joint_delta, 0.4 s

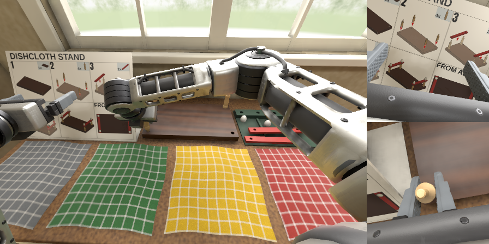R joints 91 10 -99 90 56 -89 103, 527 -20 69, 54 -20 -82, -35 -94 0, 20. L joints 19 10 0 136 15 -76 3, 507 202 217, 96 -17 -21, -18 -98 0, 110. Torso joints 308. Base. Head -18 42. Camera 119 -26 407, 71 -23 -67, -31 -95 0

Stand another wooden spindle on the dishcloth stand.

R497500498499497502501480 B500500500
